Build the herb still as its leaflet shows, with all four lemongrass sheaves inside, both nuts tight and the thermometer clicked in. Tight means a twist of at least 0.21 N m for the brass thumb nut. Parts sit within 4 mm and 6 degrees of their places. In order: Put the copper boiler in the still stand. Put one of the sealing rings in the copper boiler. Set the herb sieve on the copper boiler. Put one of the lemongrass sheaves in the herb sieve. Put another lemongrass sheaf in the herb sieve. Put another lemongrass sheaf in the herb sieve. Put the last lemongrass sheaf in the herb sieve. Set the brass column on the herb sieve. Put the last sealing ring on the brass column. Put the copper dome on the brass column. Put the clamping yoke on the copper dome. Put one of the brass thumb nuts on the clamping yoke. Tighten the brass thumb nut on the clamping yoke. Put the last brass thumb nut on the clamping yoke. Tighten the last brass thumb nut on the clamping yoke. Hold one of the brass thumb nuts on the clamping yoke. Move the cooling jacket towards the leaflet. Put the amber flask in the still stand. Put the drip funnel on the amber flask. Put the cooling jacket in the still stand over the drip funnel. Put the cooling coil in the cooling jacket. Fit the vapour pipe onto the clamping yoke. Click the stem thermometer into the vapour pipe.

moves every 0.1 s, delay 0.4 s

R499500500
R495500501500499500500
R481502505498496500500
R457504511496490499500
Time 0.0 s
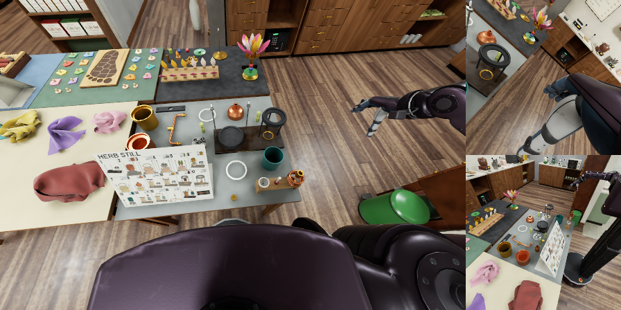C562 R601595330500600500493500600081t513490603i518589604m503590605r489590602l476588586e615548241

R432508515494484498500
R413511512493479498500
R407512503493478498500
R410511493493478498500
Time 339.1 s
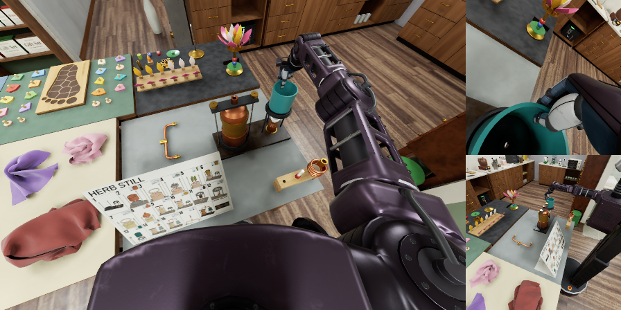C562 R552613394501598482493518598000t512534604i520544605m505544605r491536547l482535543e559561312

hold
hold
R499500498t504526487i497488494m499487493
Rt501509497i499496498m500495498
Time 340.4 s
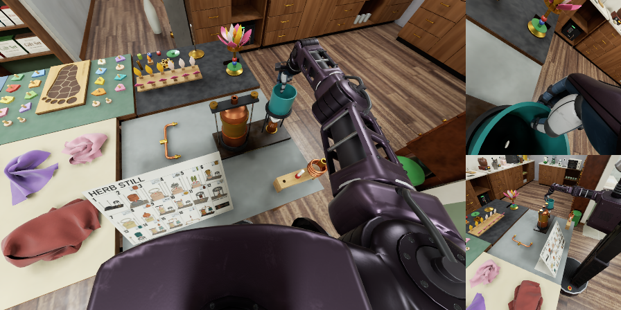C562 R552616394501598482493518598019t512523605i520555605m505556605r491536548l481535544e558562312

hold
Rr500500502
hold
Rt500501500
Rr500500501
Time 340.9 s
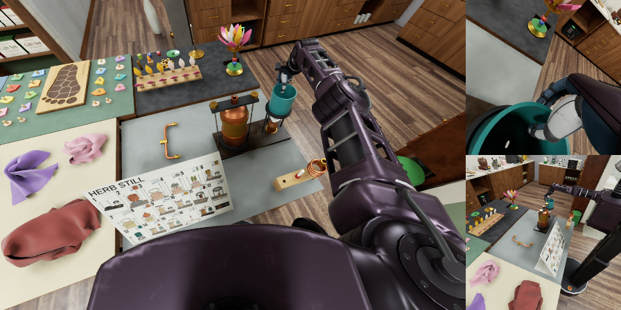C562 R552616394501598482493518598029t512518605i519559605m505560605r491534553l482533549e558562312

hold
hold
R500499499
hold
R499498499
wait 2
R499476498t500492500i500508500m500508500
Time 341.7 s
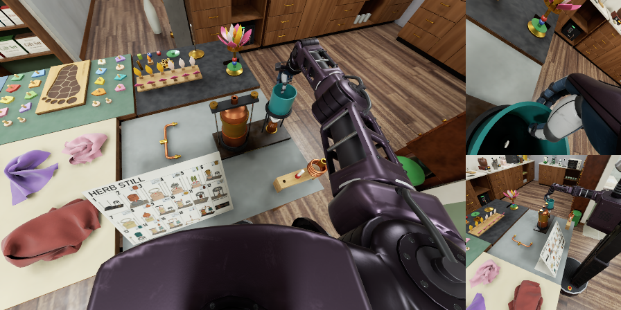C562 R552616394501598482493518598028t512519605i519559605m505560605r491534555l482533550e558562312

R500454496501501500500
R505447487502504500500
R510456475502507500500
R516474462503508500500e557491473
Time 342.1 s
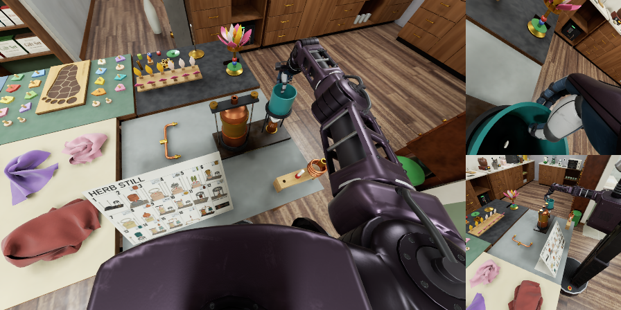C562 R552615394501598482493518598028t512519605i519560605m505560605r491534555l482533550e558562312

R520492451503508500500e562487464
R522508445502509500500e557491458
R521514444501509501500e548498456
R520517446501508500500
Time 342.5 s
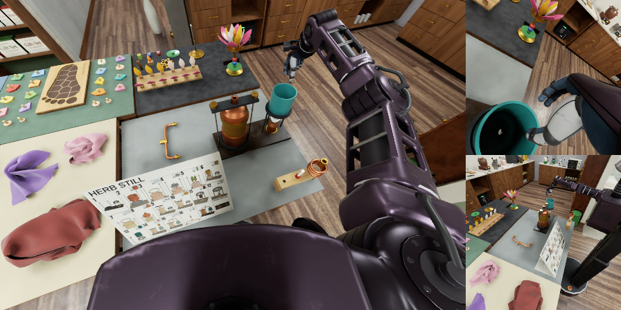C562 R555595388501599485500515599043t512512605i519567605m505568605r491534555l482533550e571557308

R520517448502508500500
R521517448502509500500
R522517447502509500500
R521517447502508500500
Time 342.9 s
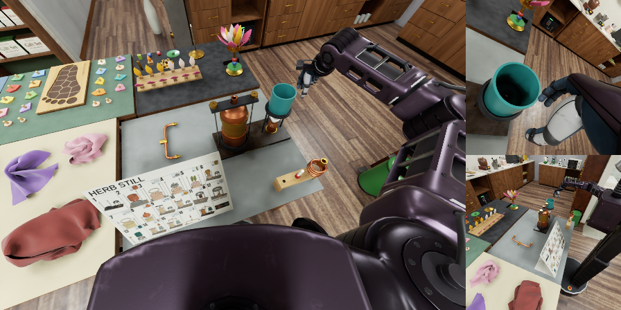C562 R565599364500600490513510599044t512511605i519567605m505568605r491534555l482533550e598555287

R521517448502508500500
R521517448502508500500
R521518449502509500500
R519522452502508500500
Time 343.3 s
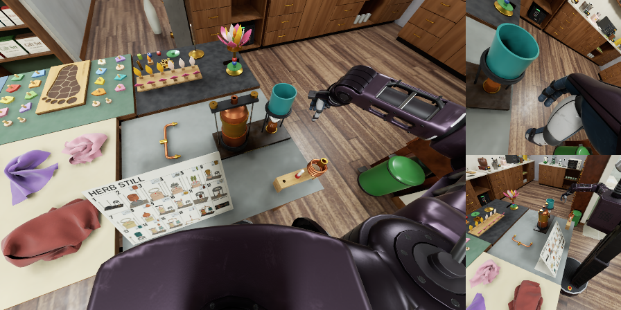C562 R573605345499600494524506597044t512511605i519567605m505568605r491534555l482533550e607555273

R517526457501508500500
R511531471501506500500
R505533485501504499500
R501523495
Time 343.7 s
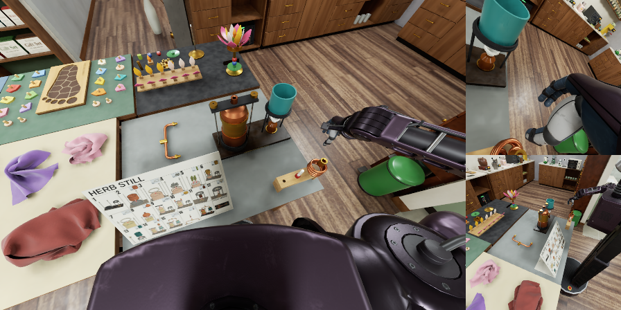C562 R582613324499600498536502593044t512511605i519567605m505568605r491534555l482533550e614551253

R499509500500501500500
hold
hold
hold
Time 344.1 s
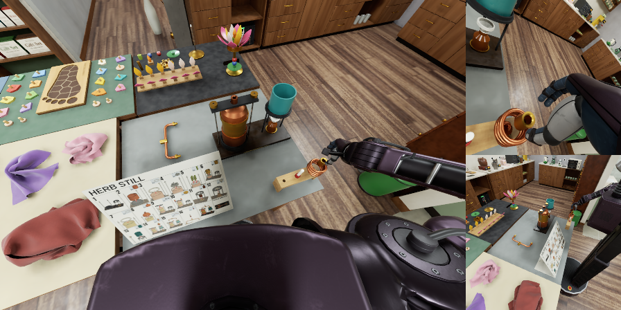C562 R586626313500600500543500590044t512511605i519567605m505568605r491534555l482533550e615549247

hold
R500500501
R500500502
hold
hold
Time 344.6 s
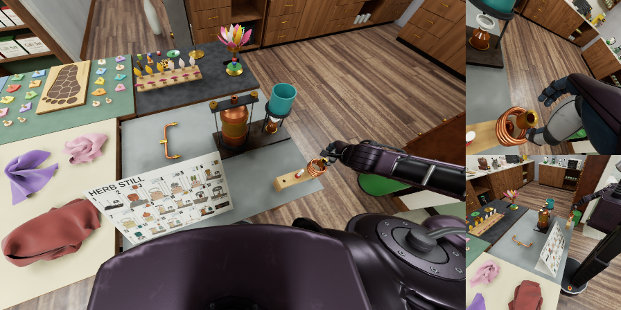C562 R586627313499600500543500590044t512511605i519567605m505568605r491534555l482533550e615549247

hold
R499508500
R499517500499500499500
R499519500
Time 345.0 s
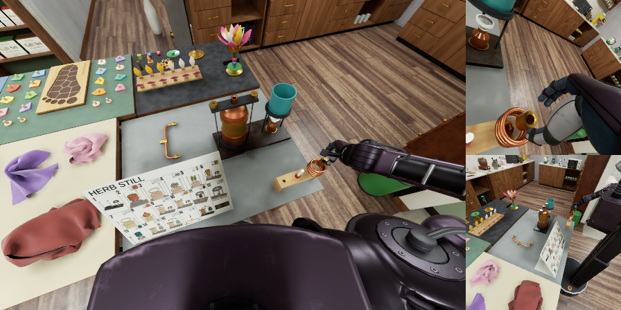C562 R587627314499600500543500590044t512511605i519567605m505568605r491534555l482533550e615549247

R499516501
R499512500
R498508500
R499503500
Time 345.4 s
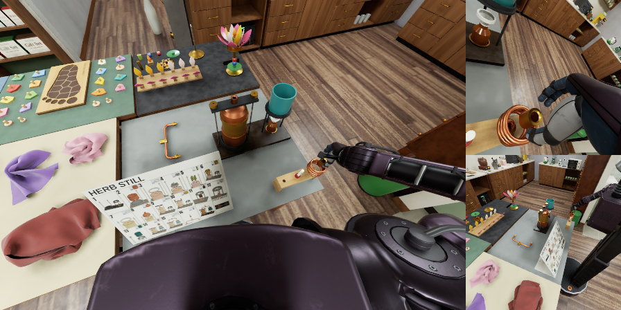C562 R587631314500600499543501590044t512511605i519567605m505568605r491534555l482533550e615551249

R499501500
hold
hold
Rt500506500i500495500m500495500
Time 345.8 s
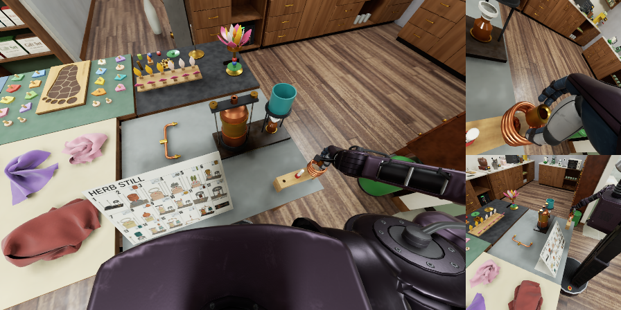C562 R586636314500600499543501590044t512511605i519567605m505568605r491534555l482533550e614553251

hold
Ri500495500m500495500
Rt500504500i500495500m500495500
Rt500504500i500495500m500495500
Rt500504500i500495500m500495500
Rt500504500i500495500m500495500
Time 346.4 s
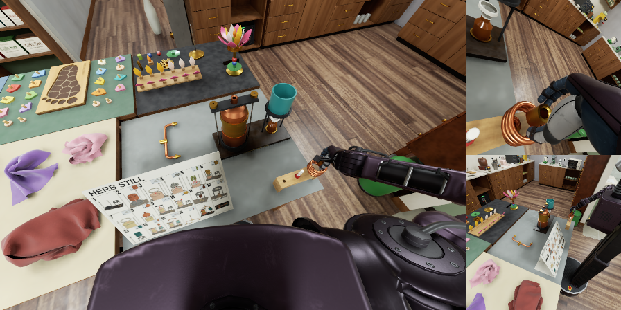C562 R586636314500600499543501590035t512516605i519563605m505563605r491534555l482533550e614554252

Rt500505500i500495500m500495500
Rt500501500i500495500m500495500
Rt500501500i500499500m500499500
Rt501509498i500497499m500497499r500500499
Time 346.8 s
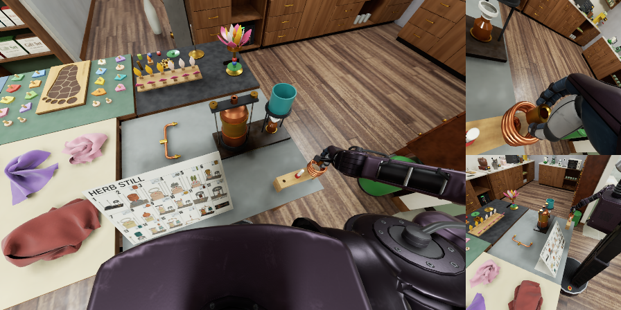C562 R586636314500600499543501590025t512520605i519557605m505557605r491534555l482533550e614554252

Rt502519495i499494498m499494497r500500498l500500498
Rt502523492i499490496m499490495l501500498
Rt502521493r500500498l501500498
Rt502521493i498489497m500489496r500500498l501500498
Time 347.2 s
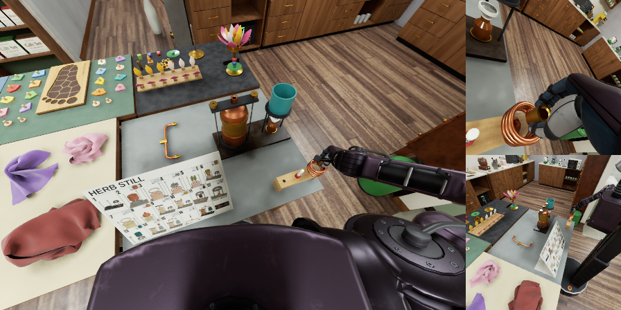C562 R587636314500600500543500590022t512520605i520554606m505555606r491534555l482533550e614554251

Ri498489497r500500498
R499497500r500500498l500500498
R499494500
R499484500r500500498l500500498
